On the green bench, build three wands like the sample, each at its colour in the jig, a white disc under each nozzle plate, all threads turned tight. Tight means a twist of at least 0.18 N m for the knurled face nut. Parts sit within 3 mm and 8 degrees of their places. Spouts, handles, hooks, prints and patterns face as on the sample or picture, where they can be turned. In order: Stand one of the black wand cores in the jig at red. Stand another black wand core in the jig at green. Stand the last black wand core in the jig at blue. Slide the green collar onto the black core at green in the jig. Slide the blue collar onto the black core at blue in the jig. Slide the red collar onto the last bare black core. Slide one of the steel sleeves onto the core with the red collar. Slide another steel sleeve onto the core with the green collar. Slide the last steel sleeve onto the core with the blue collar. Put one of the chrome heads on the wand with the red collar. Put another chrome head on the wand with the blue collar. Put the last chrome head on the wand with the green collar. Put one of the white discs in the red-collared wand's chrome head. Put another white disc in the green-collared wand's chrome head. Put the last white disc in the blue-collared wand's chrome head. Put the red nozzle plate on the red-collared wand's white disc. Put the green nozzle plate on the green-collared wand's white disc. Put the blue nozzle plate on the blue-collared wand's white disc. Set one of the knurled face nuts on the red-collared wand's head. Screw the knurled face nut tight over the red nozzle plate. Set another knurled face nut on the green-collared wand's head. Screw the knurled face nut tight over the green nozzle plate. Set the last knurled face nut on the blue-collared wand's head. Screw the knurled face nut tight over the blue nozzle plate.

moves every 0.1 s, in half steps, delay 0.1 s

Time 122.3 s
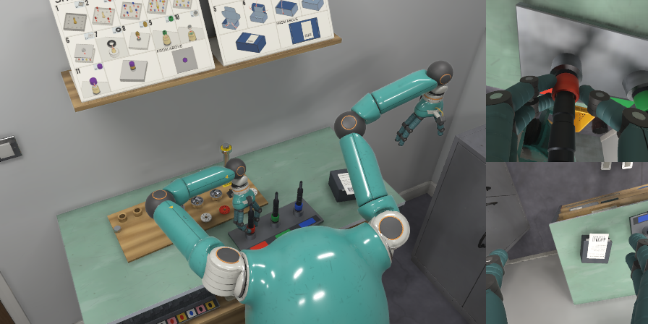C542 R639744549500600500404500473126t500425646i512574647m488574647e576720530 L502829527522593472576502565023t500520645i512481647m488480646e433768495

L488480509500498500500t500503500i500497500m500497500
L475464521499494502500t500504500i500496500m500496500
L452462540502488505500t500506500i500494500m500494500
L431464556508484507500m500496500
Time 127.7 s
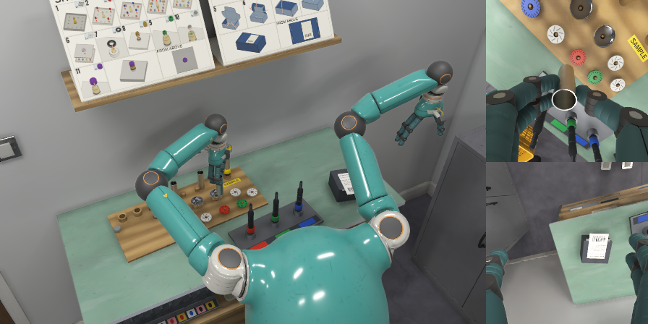C542 R639744549500600500404500473126t500425646i512574647m488574647e576720530 L476789548500600501532500595016t500517645i512484646m488483646e430741490

L572462443
L574462442
L572464441
L563476450e523472506
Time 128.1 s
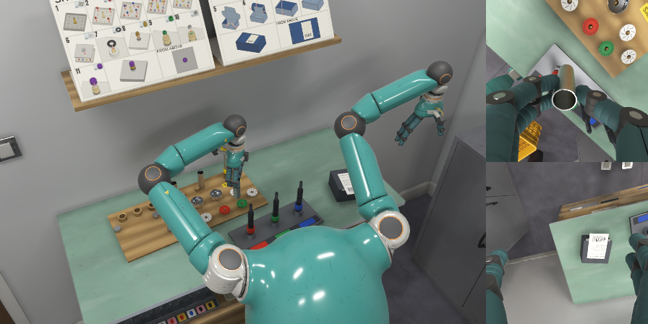C542 R639744549500600500404500473126t500425646i512574647m488574647e576720530 L492780535500600501532500595016t500517645i512484646m488483646e433735490

L548488462
L527496478
hold
hold
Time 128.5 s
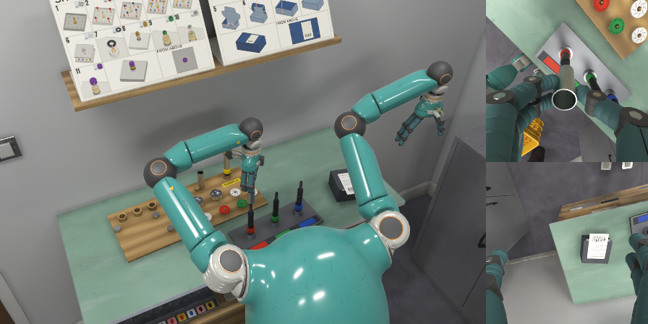C542 R639744549500600500404500473126t500425646i512574647m488574647e576720530 L502777527500600500532500595016t500517645i512484646m488483646e437731491

hold
L499514502497500501500
L499530502497500503500
L500542500
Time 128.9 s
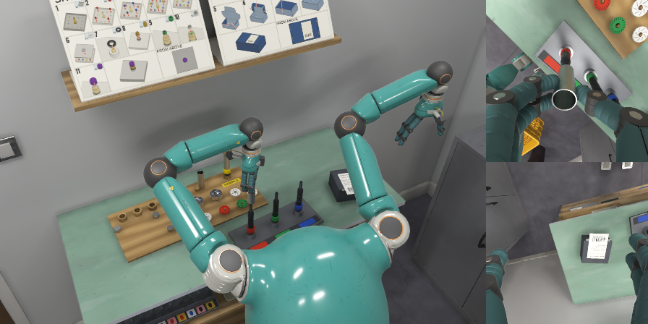C542 R639744549500600500404500473126t500425646i512574647m488574647e576720530 L502778527500600499532501595016t500517645i512484646m488483646e438731492

L500548500
L498552499
L498556499
L500566500
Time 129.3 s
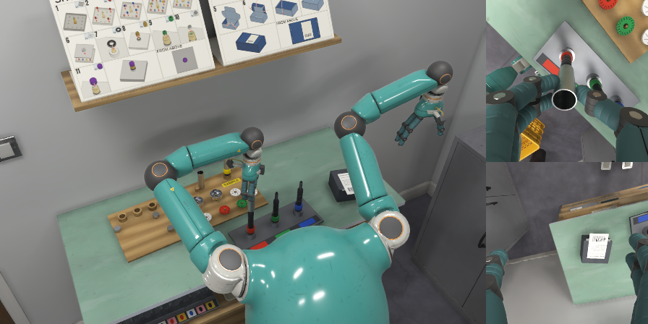C542 R639744549500600500404500473126t500425646i512574647m488574647e576720530 L502787527499600499532502595016t500517645i512484646m488483646e437736493

L502572501
L500566500
L498554499
L500538500
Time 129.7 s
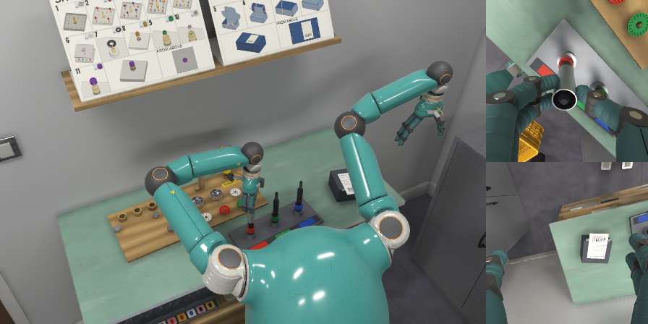C542 R639744549500600500404500473126t500425646i512574647m488574647e576720530 L502803527499600499532502595016t500517645i512484646m488483646e436744495

L500526500
L500514500
hold
hold
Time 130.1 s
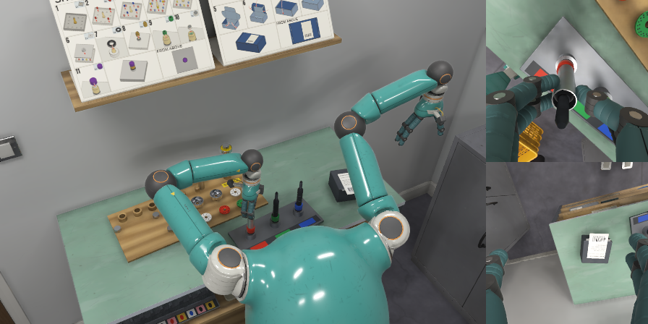C542 R639744549500600500404500473126t500425646i512574647m488574647e576720530 L502809527499600499532502595016t500517645i512484646m488483646e435747496

L500502500499502502500t500493497i500506498m500506498
L500502500499504502500t500498499i500502499m500502499
L500500500t500501500i500499500m500499500e501492498
L498494499t500502500i500498500m500498500
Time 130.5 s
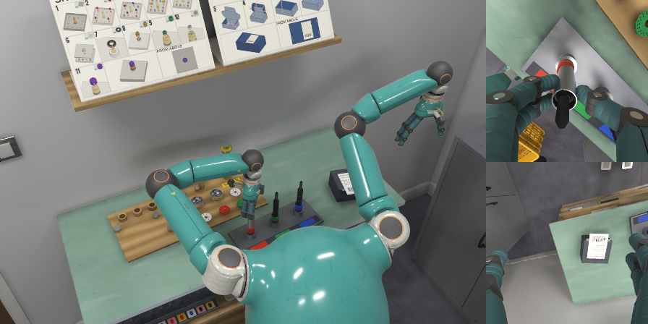C542 R639744549500600500404500473126t500425646i512574647m488574647e576720530 L502809527498600499533502594017t500517645i512484646m488482646e436747496

L493474502500498500500t500503500i500497500m500497500
L483454500501494498500t500504500i500496500m500496500
L453446502501486498500t500505500i500494500m500495500
L422454504499480497500t500504500m500497500
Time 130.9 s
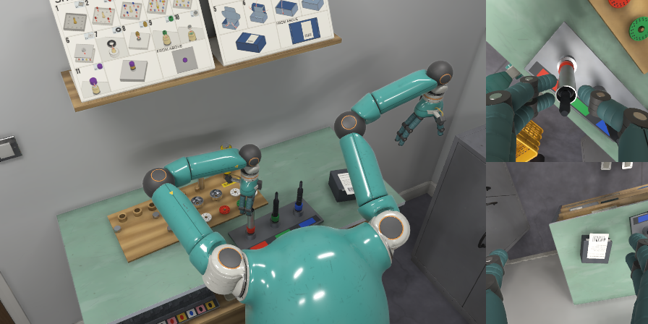C542 R639744549500600500404500473126t500425646i512574647m488574647e576720530 L499803527499600499530501595025t500521645i512480646m488479646e434743494

L404470508499470496500t500503500
L397486514499462496500
L399496521499458496500i500499500
L401502528499458496500
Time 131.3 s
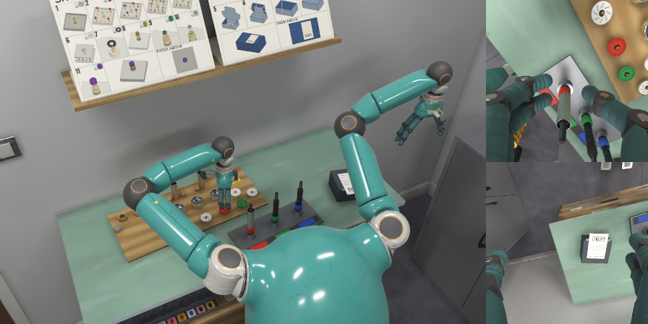C542 R639744549500600500404500473126t500425646i512574647m488574647e576720530 L478797530502600499506501600031t500525645i512476646m488476646e423742482

L404510536501458496500
L406514543501456496500e480504472
L412518549501458496500
L416518557503458497500
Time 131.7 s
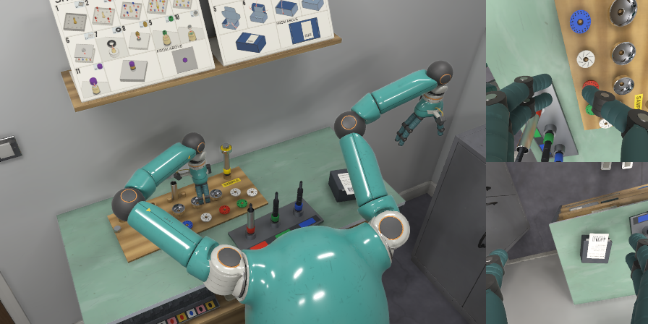C542 R639744549500600500404500473126t500425646i512574647m488574647e576720530 L458799538507600500474501597032t500525645i512476646m488476646e416743474

L422522563503458497500
L428524570504458495500
L433528574505458498500
L438528578505458498500
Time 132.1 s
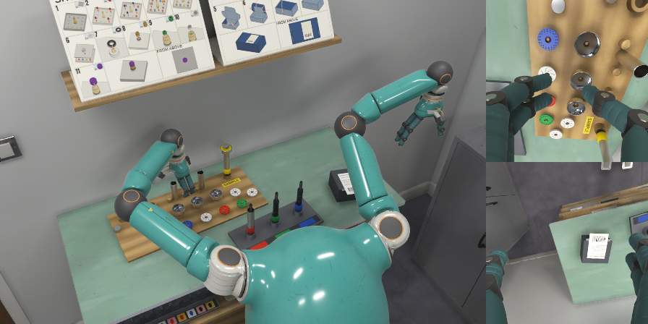C542 R639744549500600500404500473126t500425646i512574647m488574647e576720530 L441804552510599505445501584032t500525645i512476646m488476646e417747476

L445530582505460498500
L451532582504464499500
L462532571504474501500
L474528554504486501500
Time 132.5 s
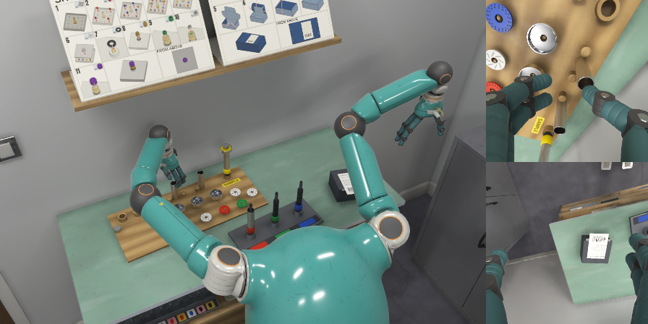C542 R639744549500600500404500473126t500425646i512574647m488574647e576720530 L430811570510599510424501565032t500525645i512476646m488476646e425753487

L487516531
hold
hold
L500500500500500500500
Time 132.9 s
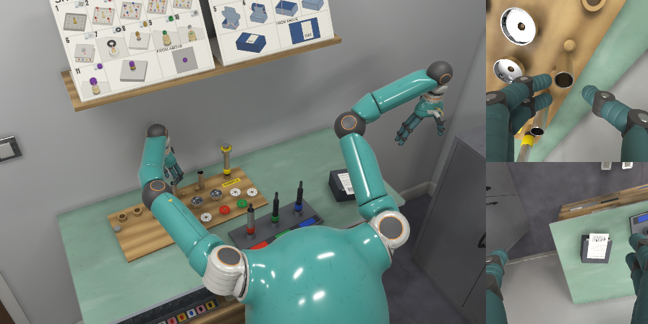C542 R639744549500600500404500473126t500425646i512574647m488574647e576720530 L427814575509599511422500562032t500525645i512476646m488476646e432757494

hold
L502500501
L500502500
L501518498
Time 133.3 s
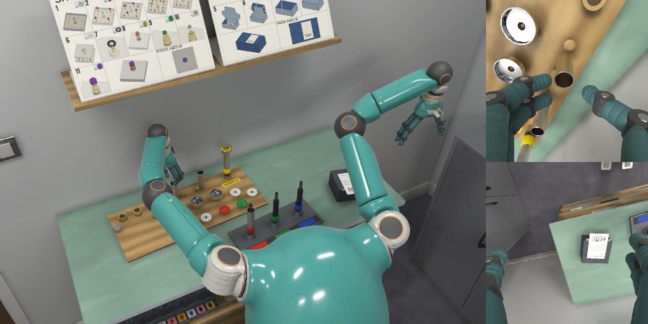C542 R639744549500600500404500473126t500425646i512574647m488574647e576720530 L427814575509599511422500562032t500525645i512476646m488476646e432757495

L501536498
L500544500
L502538501
L500524500
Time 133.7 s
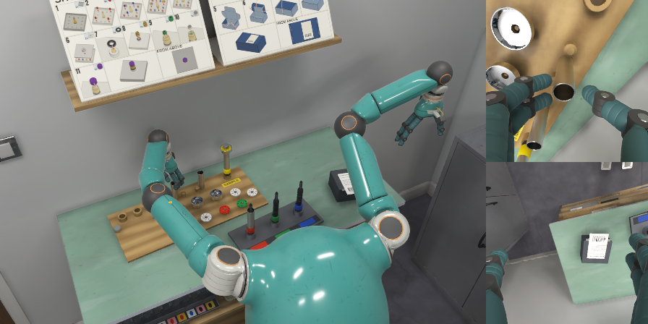C542 R639744549500600500404500473126t500425646i512574647m488574647e576720530 L427821575509599511422500562032t500525645i512476646m488476646e431760494

hold
L500500500
hold
Lt500497500i500504500m500503500
Lt500496500i500505500m500504500
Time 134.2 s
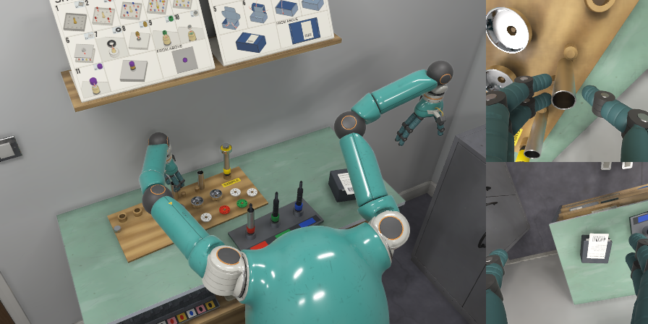C542 R639744549500600500404500473126t500425646i512574647m488574647e576720530 L427823575509599511422500562032t500525645i512476646m488476646e431761494

Lt500496500m500504500
Lt500496500i500505500m500504500
Lt500496500i500505500m500504500
Lt500496500i500505500m500504500
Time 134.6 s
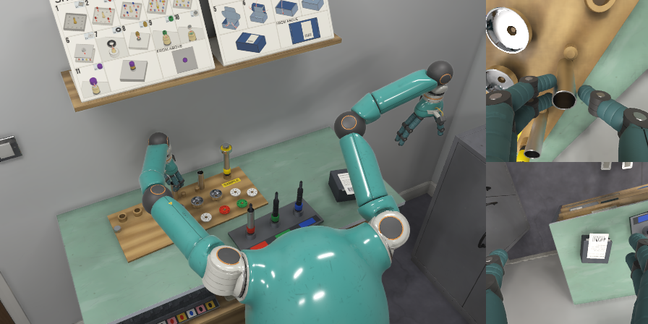C542 R639744549500600500404500473126t500425646i512574647m488574647e576720530 L427823575509599511422500562023t500521645i512481646m488480646e431761494

Lt500496500i500505500m500504500
Lt500499499i500502499m500501499
Lt500495498i500504498m500504498
Lt500490496i500507497m500507497
L500496500
L502476501t500490497i500507498m500507498
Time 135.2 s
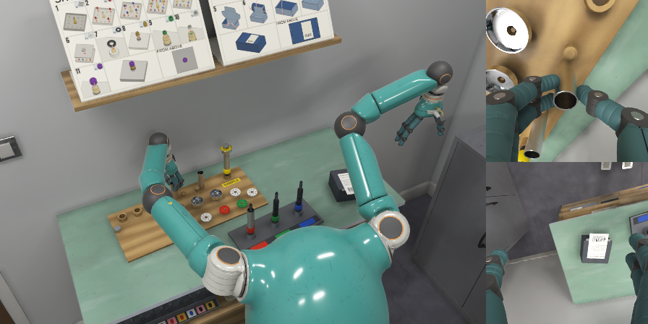C542 R639744549500600500404500473126t500425646i512574647m488574647e576720530 L427823575509599511422500562017t500518645i512484646m488483646e431761494

L504456499
L517444493m500508498
L535442485500502500500
L563444478500508500500
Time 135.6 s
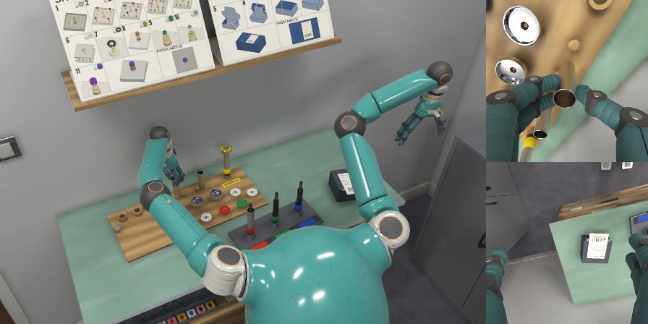C542 R639744549500600500404500473126t500425646i512574647m488574647e576720530 L430814574509599511422500562016t500517645i512486646m488482647e430757493

L585448471498516499500
L594452468498520499500i500504498m500510496
L597454467500522500500t500490496i500505498m500512496e496466488
L598456465500522500500e501466492
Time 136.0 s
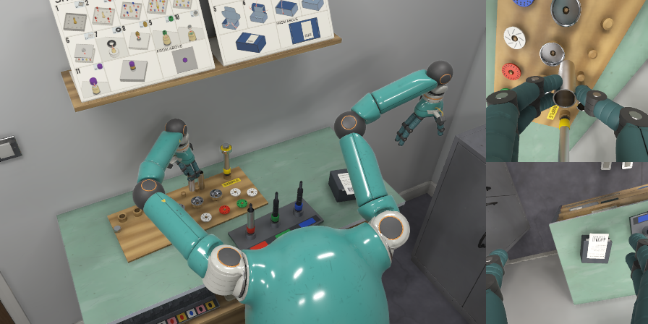C542 R639744549500600500404500473126t500425646i512574647m488574647e576720530 L445804569510599510428500570015t500517645i512487646m488482647e427750489

L595458466499522497500
L597462467499522497500
L601460466500524500500
L600460466500524500500
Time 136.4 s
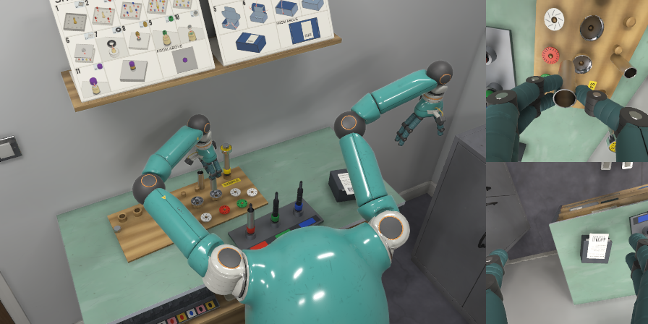C542 R639744549500600500404500473126t500425646i512574647m488574647e576720530 L466795561511599509441500581015t500517645i512487646m488482647e428744489

L600462466498522499500
L598464465498522499500i500504499
L600464466500522500500
L598466465501522498500
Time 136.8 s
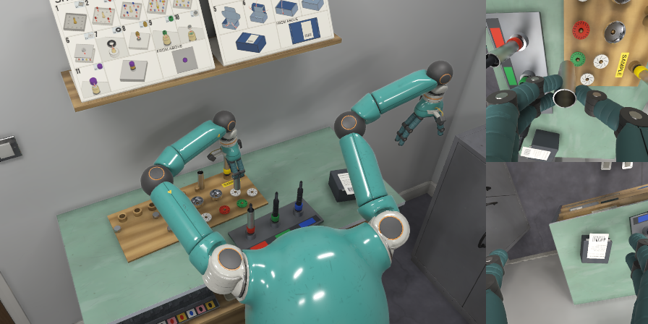C542 R639744549500600500404500473126t500425646i512574647m488574647e576720530 L491786552512599506458499591015t500517645i512487646m488482647e434739492

L600464466499524497500
L600468466498524499500e554474526
L599472468500522500500e557476525
L585480471500516500500e550482520
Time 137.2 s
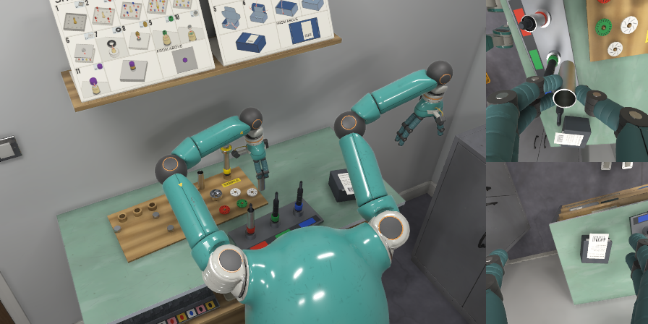C542 R639744549500600500404500473126t500425646i512574647m488574647e576720530 L513779545513599504474500597015t500517645i512487646m488482647e444734498

L566488475500508500500e541486515
L536498488
L512498496501502498500
hold
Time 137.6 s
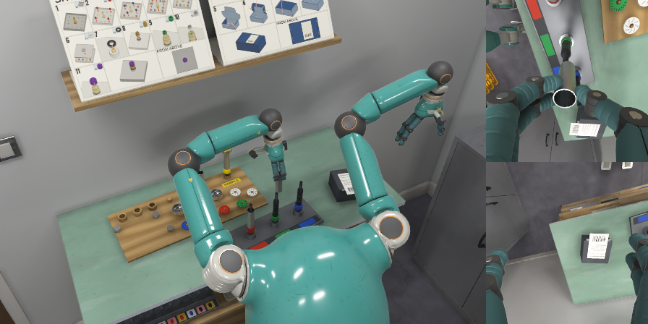C542 R639744549500600500404500473126t500425646i512574647m488574647e576720530 L524777540513599503480499598015t500517645i512487646m488482647e453731501

hold
L502510501494500506500
L504524501489500513500
L504538501491500512500
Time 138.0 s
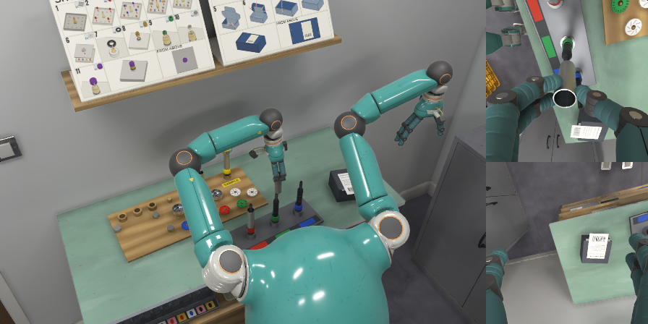C542 R639744549500600500404500473126t500425646i512574647m488574647e576720530 L524778540512599502480501598015t500517645i512487646m488482647e454731502

L502548501
L498554499
L497556501
L500564500
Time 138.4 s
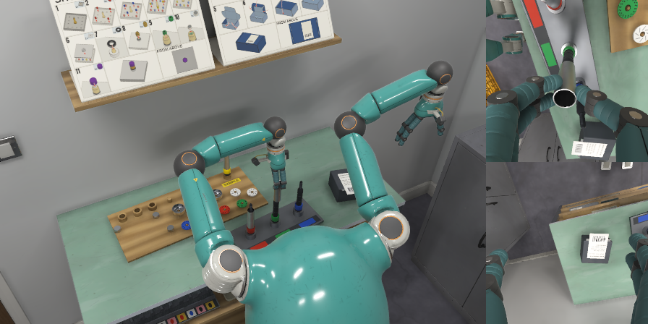C542 R639744549500600500404500473126t500425646i512574647m488574647e576720530 L525788540507600498480504598015t500517645i512487646m488482647e457735504

L502572501
L500568500i500503499
L500556500
L501538498
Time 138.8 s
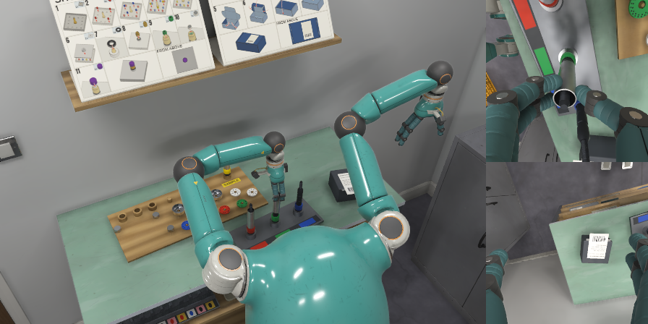C542 R639744549500600500404500473126t500425646i512574647m488574647e576720530 L525804541507600498480504598015t500517645i512487646m488482647e455743506

L501528498
L500514500
hold
hold
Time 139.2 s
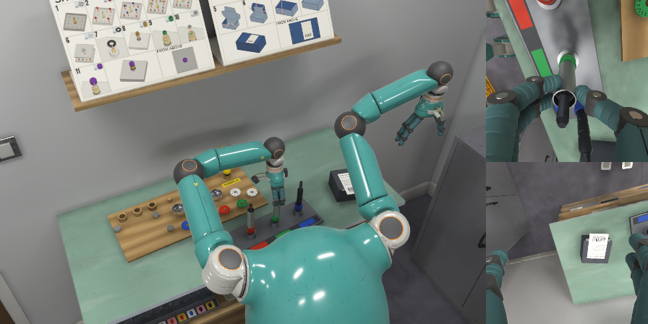C542 R639744549500600500404500473126t500425646i512574647m488574647e576720530 L525808541507600498480503598015t500516645i512487646m488482647e455746506

Lm500513496
L500500500500500500500
hold
hold
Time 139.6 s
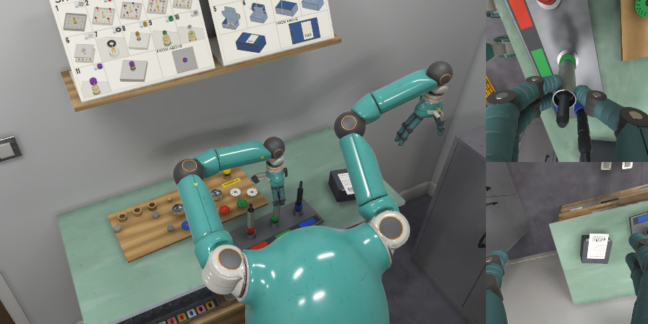C542 R639744549500600499404500473126t500425646i512574647m488574647e576720530 L525808541507600498480503598015t500516645i512487646m488482647e455746506

hold
L500500500
hold
hold
hold
L500500500
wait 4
L500506500500502500500t500495498i500501500m500508497
L498510499500504500500t500499500i500501500m500501500
L498508499t500501500i500499500m500499500
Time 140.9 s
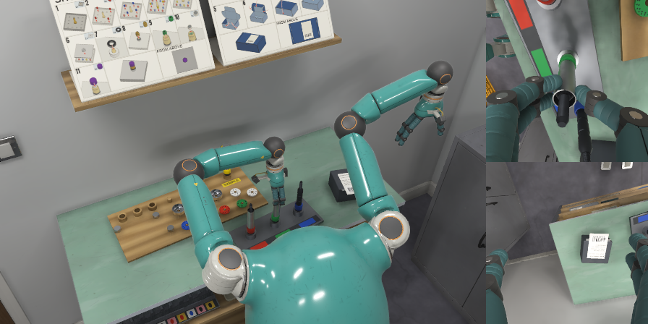C542 R639744549500600500404500473126t500425646i512574647m488574647e576720530 L525808541507600498480503598015t500516645i512487646m488482647e455746506

L498500499t500502500i500497500m500497500
L499474502500498500500t500503500i500495500m500496500
L499446504500496500500t500507500i500490500m500493500
L491422507500496500500m500496499
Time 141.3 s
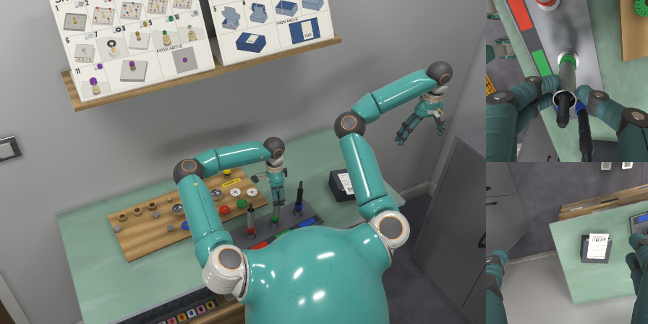C542 R639744549500600499404500473126t500425646i512574647m488574647e576720530 L525806541507600498481503598021t500519645i512484646m488479647e455745506

L481408512500496500500
L463410525501488498500
L447422536501480496500t500501500i500498500
L431448545502476494500m500500501
